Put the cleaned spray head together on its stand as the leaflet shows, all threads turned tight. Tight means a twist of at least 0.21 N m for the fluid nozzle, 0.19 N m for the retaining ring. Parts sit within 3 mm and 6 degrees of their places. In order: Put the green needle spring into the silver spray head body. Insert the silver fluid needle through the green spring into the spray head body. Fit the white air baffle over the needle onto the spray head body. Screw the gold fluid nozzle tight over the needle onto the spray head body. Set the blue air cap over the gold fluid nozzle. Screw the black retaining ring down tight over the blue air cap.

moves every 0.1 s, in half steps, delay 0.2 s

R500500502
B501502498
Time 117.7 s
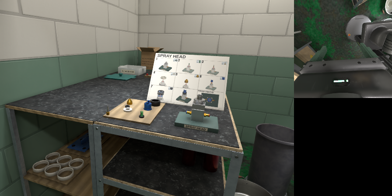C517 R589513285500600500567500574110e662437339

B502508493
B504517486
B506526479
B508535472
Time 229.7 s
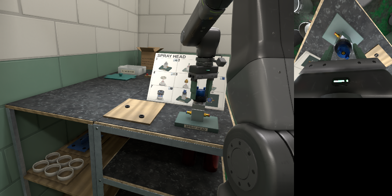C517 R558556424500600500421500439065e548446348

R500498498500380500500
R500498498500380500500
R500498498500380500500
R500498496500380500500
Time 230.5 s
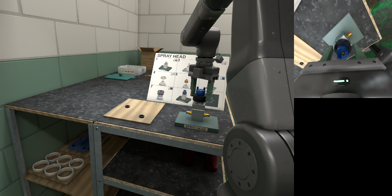C517 R558557424500600500576500435065e548446348

R500498496500380498500
R500500498500380498500
R500500498500380500500
R500498498500380500500
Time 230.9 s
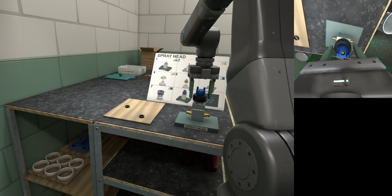C517 R558556424500600500598500518065e548446348

R500498498500380500500
R500498498500382500500
R500498498500382500500
R500498498500380500500
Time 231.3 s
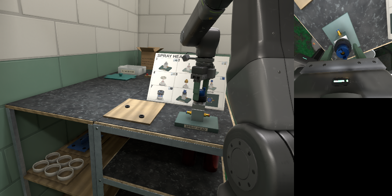C517 R558557424500600500549500587065e548446348

R500498496502380500500
R500500498502380500500
R500498498500380500500
R500500498500380500500
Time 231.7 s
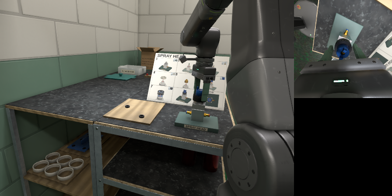C517 R558556424500600500463500593065e548446348

R502498498500380500500
R502498498502388500479
R500498498502430500500
R500498498500474500500
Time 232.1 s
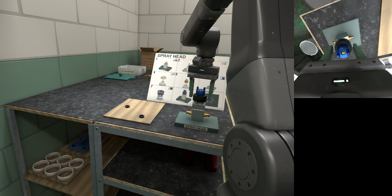C517 R558556424500600500403500525065e548446348

hold
R500500498
hold
R502500498500510500500
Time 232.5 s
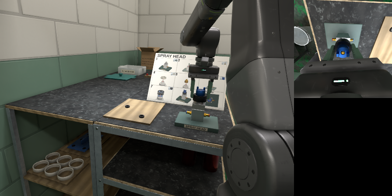C517 R558556424500600500402500521053e548446348

R502500498500550500500
R502500496500594500500
R502500496500616500500
R502500496500620500500
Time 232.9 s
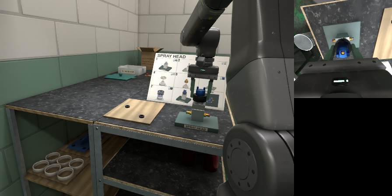C517 R558556424500600500415500553053e548446348

R502500496500620500500
R502500496500620500500
R502500496500620500500
R502500496500620500500
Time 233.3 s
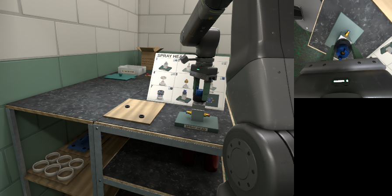C517 R558556424500600500488500599053e548446348

R502500496500620500500
R502500496500620500500
R500500496500620500500
R500500496500620500500
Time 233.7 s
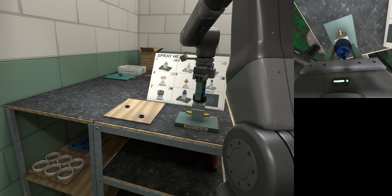C517 R558556424500600500569500573053e548446348

R500500498500620500500
R502500498500620502500
R502500498500620502500
R502500498500620500500
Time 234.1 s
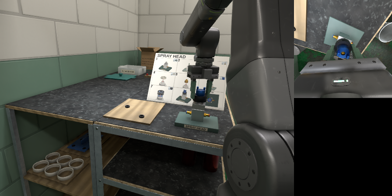C517 R558557424500600500598500481053e548446348

R500500498500620502500
R500500498500620502500
R502500498500620500500
R502500498500620500500
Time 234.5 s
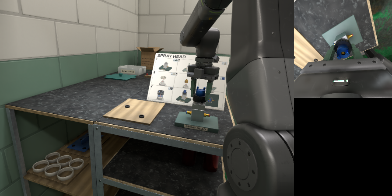C517 R558557424500600500557500418053e548446348

R502500498500620500500
R502500498500620500500
R502500498500620500500
R502500498500620500500
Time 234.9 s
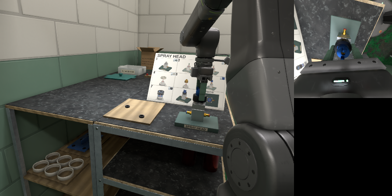C517 R558557424500600500472500404053e548446348

R502500498500620500500
R502500498500612500500
R502500498500570500500
R502500498500526500500
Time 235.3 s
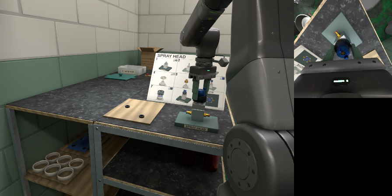C517 R558557424500600500409500459053e548446348

hold
hold
R502500498500500500513
hold
hold
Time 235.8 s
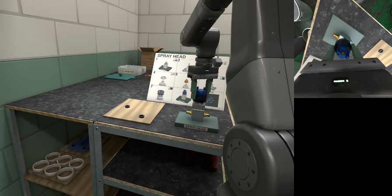C517 R558557424500600500405500470053e548446348

hold
R500498498500490500500
R500498498500450500500
R500498498502408500500
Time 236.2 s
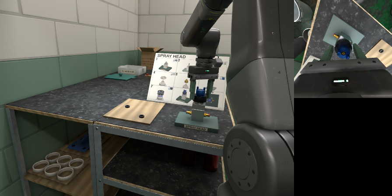C517 R558557424500600500407500464066e548446348

R500498498502386500500
R500498496500382500500
R500500498500382500500
R500500498500382500500
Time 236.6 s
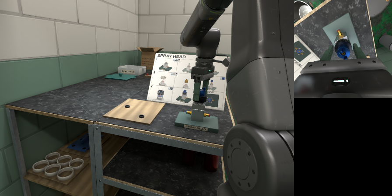C517 R558557424500600500464500407066e548446348

R500498498500382500500
R500498498500384500500
R500498498500384500500
R500498498500382500500
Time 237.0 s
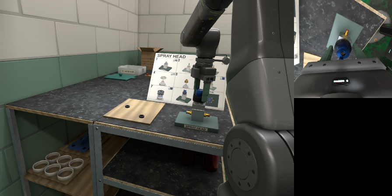C517 R558557424500600500538500407066e548446348

R500498498500382500500
R500500498500390500479
R500500498502430500500
R500498498502474500500
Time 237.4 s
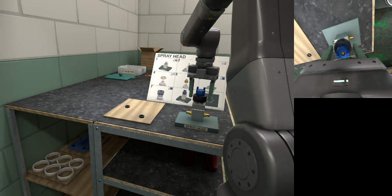C517 R558557424500600500595500468066e548446348

R500498496
hold
hold
R500500496500508500500
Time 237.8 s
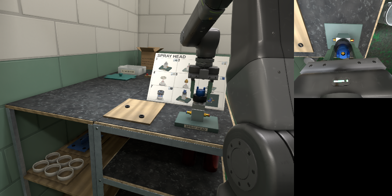C517 R558557424500600500598500479052e548446348

R500500496500548500500
R500500498498590500490
R500500498498610500500
R500500498500614500500
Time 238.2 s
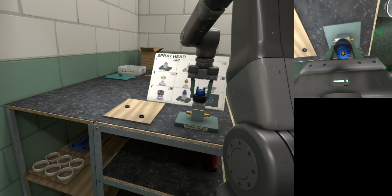C517 R558557424500600500585500448052e548446348

R500500498500614500500
R502500498500614500500
R502500498500614500500
R502500498500610500500
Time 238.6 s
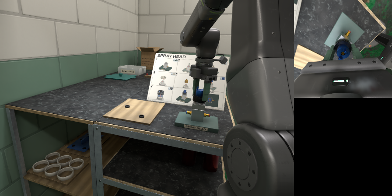C517 R558557424500600500518500402052e548446348

R500500498500588500500
R500500498500566500500
R500498498500556500500
R500498498500550500500
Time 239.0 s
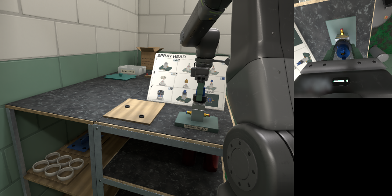C517 R558557424500600500454500411052e548446348

R500498498500532502500
hold
R502498498500508500500
hold
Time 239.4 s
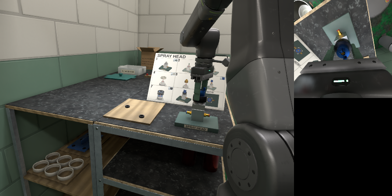C517 R558557424500600500436500423053e548446348

R502498498500506500513
hold
hold
hold
R500500498
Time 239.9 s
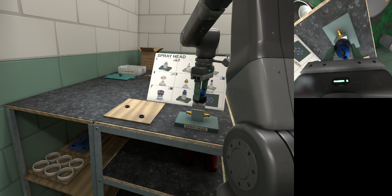C517 R558557424500600500435500424066e548446348

hold
hold
hold
R500480498
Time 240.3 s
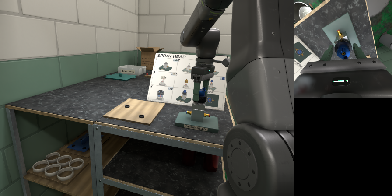C517 R558557424500600500434500425066e548446348

R500460498
R500444498
R500436496500500500540
R499430492500500500540
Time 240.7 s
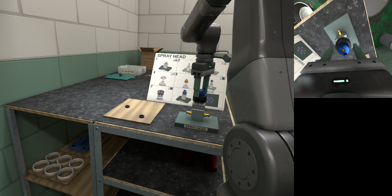C517 R558550424500600500434500425066e548444345

R499432486500500500540
R500438476500500500540
R499446468500500500540
R499458468500500500523
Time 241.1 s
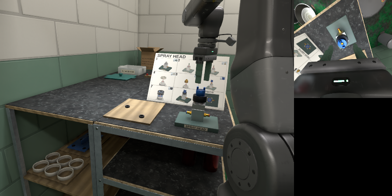C517 R558536421500600500434500425087e549441336

R500472474
R501486486
hold
hold
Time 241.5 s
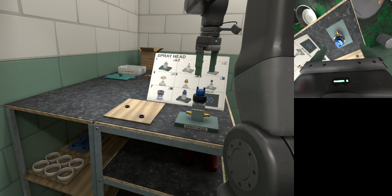C517 R558529416500600500434500425110e549439330

hold
hold
hold
hold
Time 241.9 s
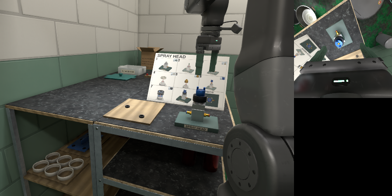C517 R558529416500600500434500425110e549439330

hold
hold
hold
hold
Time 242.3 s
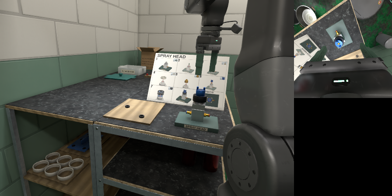C517 R558529416500600500434500425110e549439330

hold
hold
hold
hold
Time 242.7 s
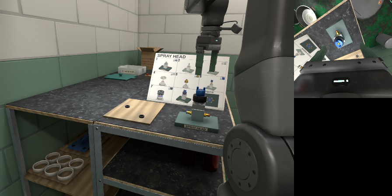C517 R558529416500600500434500425110e549439330

done
